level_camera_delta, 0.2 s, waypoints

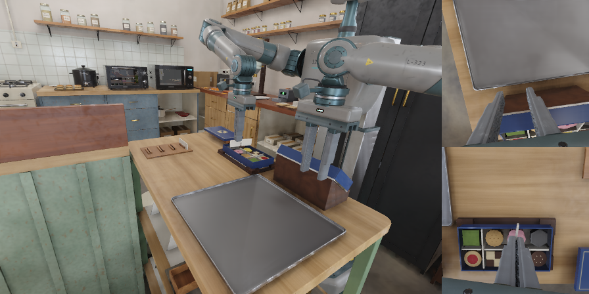R 77 253 783, 0 100 0, -39 0 92, 2. L 241 232 479, 0 100 0, -52 0 86, 39. Base. Camera 345, 2 35 94, 100 -5 0

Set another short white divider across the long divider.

R525506492499485499498 L500500500500500500500 B500500500
